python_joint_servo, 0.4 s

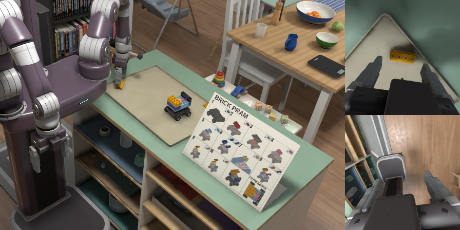R joints 1 -3 31 115 -2 37 0, 346 -219 268, 0 0 -100, 0 -100 0, 94. L joints 122 46 27 96 -3 13 95, -134 477 58, 0 -1 -100, -57 82 -1, 88. Torso joints 781. Base. Camera 1258 -731 1283, -51 60 -61, 70 70 11
right.servo_j([0.025, -0.050, 0.533, 2.014, -0.027, 0.640, -0.003])
right.gripper.move(0.094)
left.servo_j([2.130, 0.808, 0.465, 1.668, -0.044, 0.223, 1.666])
left.gripper.move(0.088)
torso.move(0.781)
base.move(0.000, 0.000, 0.000)

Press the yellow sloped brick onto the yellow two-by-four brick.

right.servo_j([0.024, -0.050, 0.534, 2.015, -0.029, 0.639, -0.001])
left.servo_j([2.133, 0.818, 0.468, 1.660, -0.076, 0.215, 1.694])
